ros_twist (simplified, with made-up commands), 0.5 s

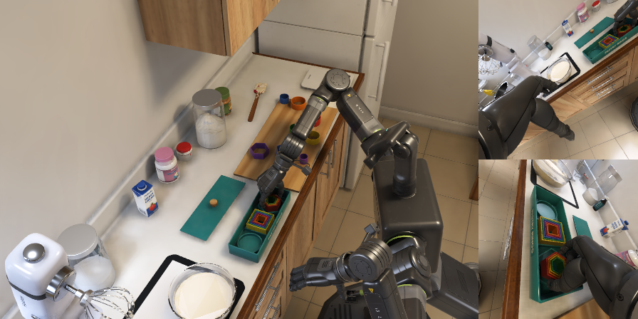R 450 -121 35, 0 0 -100, 77 64 0, 39, tips 13 9 125, 15 83 126, 6 44 63, -10 43 56, -22 42 51. L 302 374 284, 0 0 -100, -94 34 0, 96, tips 15 12 123, 21 -106 124, 4 -106 125, -13 -107 122, -28 -104 102. Base. Camera 372 1023 1331, 11 -72 -69, -99 -10 -6

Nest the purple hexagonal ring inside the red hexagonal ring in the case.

right_twist: {linear: {x: 0.000, y: 0.000, z: 0.000}, angular: {x: 0.00, y: 0.00, z: 0.00}}
right_gripper: {position: 0.054}
right_thumb: {thumb_x: 0.002, thumb_y: -0.019, thumb_z: 0.000}
right_index: {index_x: 0.000, index_y: 0.021, index_z: 0.000}
right_middle: {middle_x: 0.000, middle_y: -0.003, middle_z: 0.023}
right_ring: {ring_x: 0.001, ring_y: -0.003, ring_z: 0.016}
right_little: {little_x: 0.001, little_y: -0.004, little_z: 0.013}
left_twist: {linear: {x: 0.000, y: 0.000, z: 0.000}, angular: {x: 0.00, y: 0.00, z: 0.00}}
left_gripper: {position: 0.096}
left_thumb: {thumb_x: 0.000, thumb_y: 0.000, thumb_z: 0.000}
left_index: {index_x: 0.000, index_y: 0.000, index_z: 0.000}
left_middle: {middle_x: 0.000, middle_y: 0.000, middle_z: 0.000}
left_ring: {ring_x: 0.000, ring_y: 0.000, ring_z: 0.000}
left_little: {little_x: 0.000, little_y: 0.000, little_z: 0.000}
cmd_vel: {linear: {x: 0.000, y: 0.000}, angular: {z: 0.000}}
